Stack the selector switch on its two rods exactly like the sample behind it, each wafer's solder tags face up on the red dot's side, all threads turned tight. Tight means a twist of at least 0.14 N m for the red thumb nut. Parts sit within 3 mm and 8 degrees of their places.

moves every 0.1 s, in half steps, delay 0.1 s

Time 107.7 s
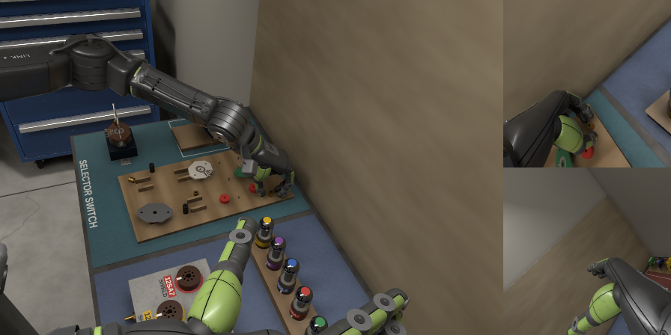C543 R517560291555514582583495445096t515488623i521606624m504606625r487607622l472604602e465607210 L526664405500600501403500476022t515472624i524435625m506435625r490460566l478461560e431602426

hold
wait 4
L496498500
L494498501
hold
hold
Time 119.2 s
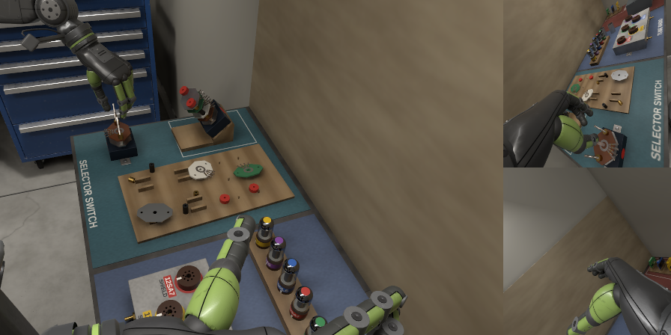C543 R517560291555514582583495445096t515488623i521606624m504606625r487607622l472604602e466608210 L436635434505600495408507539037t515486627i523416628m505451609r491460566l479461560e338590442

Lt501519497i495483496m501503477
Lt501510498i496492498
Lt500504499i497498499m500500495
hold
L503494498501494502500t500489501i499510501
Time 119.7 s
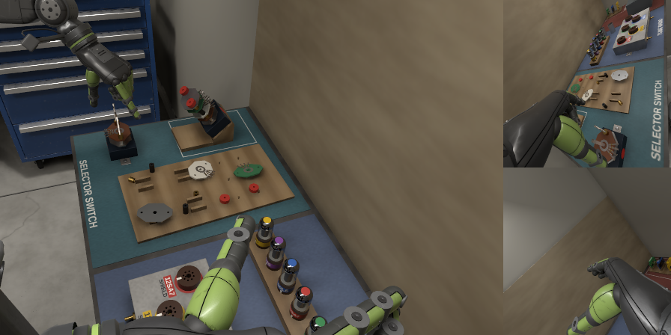C543 R517560291555514582583495445096t515488623i521606624m504606625r487607622l472604602e466608210 L436635434505600495408507539071t515512623i516396624m506457576r491460566l479461560e338590442

L511486496501484502500i500512501
L523484491504470500500t500486501i500513500
L534490487510452497500i500511500
L541496482514442489500i500511500
L541498482514442480500t500497498i500505500
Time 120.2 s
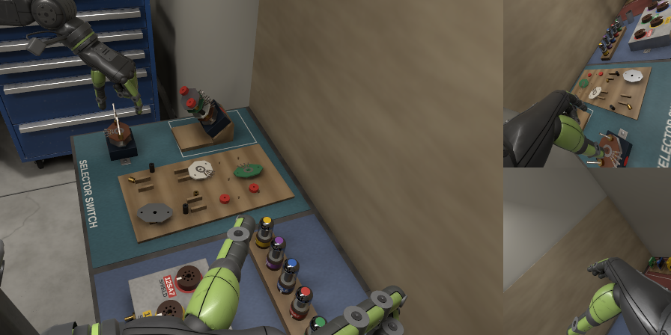C543 R517560291555514582583495445096t515488623i521606624m504606625r487607622l472604602e466608210 L442633432507600502401507513046t515496625i515414625m506456575r491460566l479461560e341589443

L539500483513444476500t500491499i500504500
L540504485508442474500t500498500i500503500m500500499
L543506486502440473500t500499500i500501500
L547506485495434473500t500498500i500501500
L553508487486430476500t500493500i500505500m500501499r500500499l500500499
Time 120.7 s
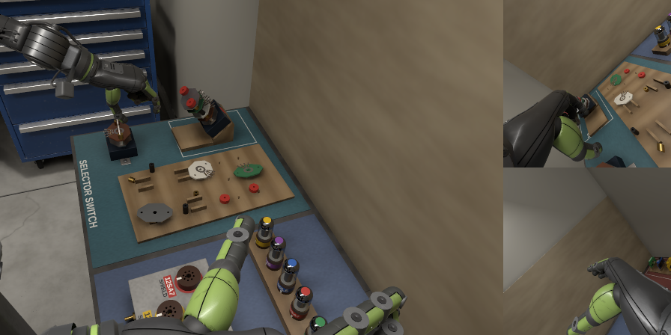C543 R517560291555514582583495445096t515488623i521606624m504606625r487607622l472604602e466608210 L454634428523596517412528462039t515491624i515420625m506456574r491460566l479461560e356590448

L556512485480428479500t500496500i499500500m500501500r499500500l501500500e650508517
L556516485478426483500i500499500
L557516486475426489500r500500501
L556520488472428500500i500499500
L552520490472432515500
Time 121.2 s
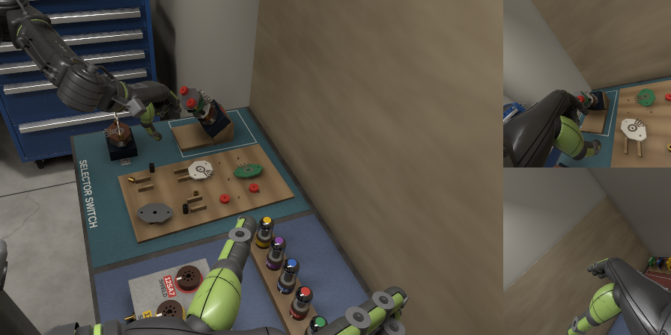C543 R517560291555514582583495445096t515488623i521606624m504606625r487607622l472604602e466608210 L469638425526595515460525412033t515487624i515420625m506457574r490460566l479461560e395594448

L548522490468436529500e618496455
L546526491472442538500e610466450
L546526491476446542500e608450435
L543532493484448540500e601462427
L538540493492450533500e591484422
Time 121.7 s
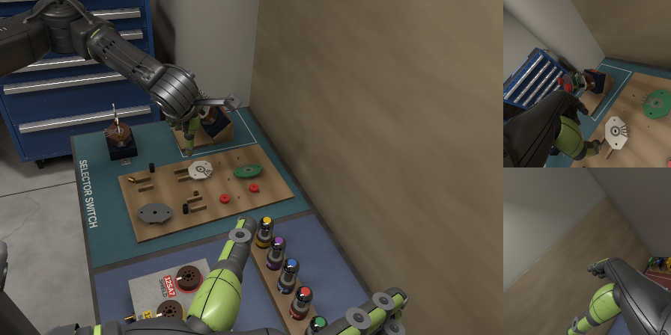C543 R517560291555514582583495445096t515488623i521606624m504606625r487607622l472604602e466607210 L482646422492600498512499401033t515487624i515420625m506457574r490460566l479461560e425587433

L527544495496462521500e570504434
L515536498501480509500e538504458
L503524501501492502500e518500480
L497510502
hold
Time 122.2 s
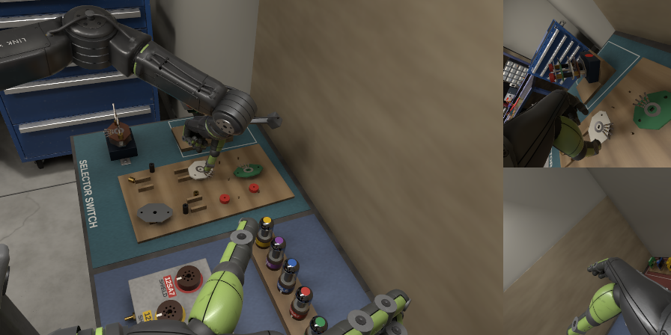C543 R517560291555514582583495445096t515488623i521606624m504606625r487607622l472604602e465607210 L487655421479598493535501406033t515487624i515420625m506457574r490460566l479461560e435587423

hold
hold
hold
hold
L495500503
hold
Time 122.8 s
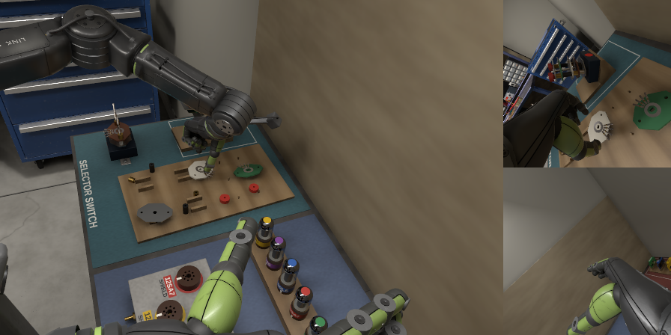C543 R517560291555514582583495445096t515488623i521606624m504606625r487607622l472604602e465607210 L486655421480598493535501406033t515487624i515420625m506457574r490460566l479461560e435587423

hold
hold
L499512503e505496492
L499524503e510498489
L497522502e508504493
